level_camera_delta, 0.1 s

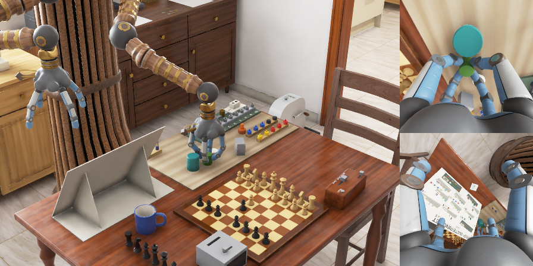R -509 953 1826, 0 100 0, 70 0 72, 195, tips 0 -110 179, 109 0 179, 0 109 179, -109 0 179. L 23 1246 2010, -1 100 0, -98 -1 20, 30, tips 0 25 178, 25 1 178, -1 -24 178, -25 0 178. Base. Camera 2042, 0 49 87, 100 1 0

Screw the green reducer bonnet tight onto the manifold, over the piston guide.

R500500500500500500500t500500500i500500500m500500500r500500500 L500498500500498500485t500478487i467499479m500533478r534500478 B500500500
